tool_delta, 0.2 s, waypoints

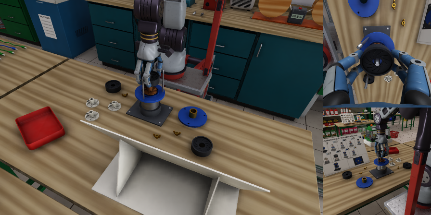R -33 433 665, 0 100 0, -43 0 -90, 62, tips 19 -39 146, 18 39 146, -18 38 146, -18 -38 146. Base. Camera 611, 2 66 75, 100 -3 0

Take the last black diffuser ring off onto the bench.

R502500445500500500485t500517497i500476495m500477495r500523495 B500500500
